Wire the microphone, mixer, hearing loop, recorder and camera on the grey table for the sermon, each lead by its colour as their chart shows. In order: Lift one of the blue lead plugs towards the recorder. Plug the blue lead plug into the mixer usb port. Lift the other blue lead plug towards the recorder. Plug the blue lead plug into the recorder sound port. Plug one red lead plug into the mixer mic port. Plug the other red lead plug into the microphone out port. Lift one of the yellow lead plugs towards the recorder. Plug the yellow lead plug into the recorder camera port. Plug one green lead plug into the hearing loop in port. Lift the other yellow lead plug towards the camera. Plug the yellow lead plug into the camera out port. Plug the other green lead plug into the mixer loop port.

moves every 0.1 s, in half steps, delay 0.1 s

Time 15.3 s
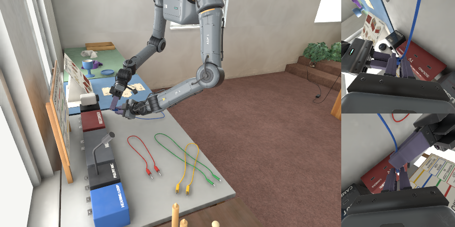C529 R422644511476563426533434433013e479578624 L429647513422537551484567427015e541575459

R504492507
R506486517
R505478533503500501500 L502500499499500498500
R502470551507500503500e501484552 L504502495495498496500
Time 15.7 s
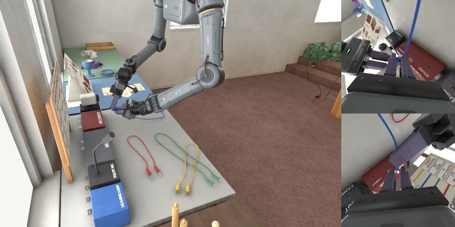C529 R422642513476563426533434433018e479578626 L429647513422537551484567427015e541575459

R497464572513500508500 L508506483487492492500
R489462589519500511500 L513510468480488484500
R479462602526500514500 L520516451470482476500
R467464610531500518500 L525520436461478470500
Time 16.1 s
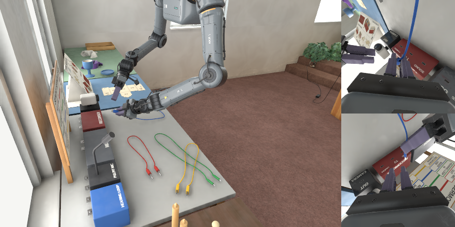C529 R422635528473569433536442427018e480573640 L430648509423547543493561421015e544574458

R464466617535500520500 L531522427455474465500
R464464617535500520500 L533520423453472464500
R463464615535500520500 L530522425455474465500e493504507
R462464613535500520500 L523526433459476467500e475508509
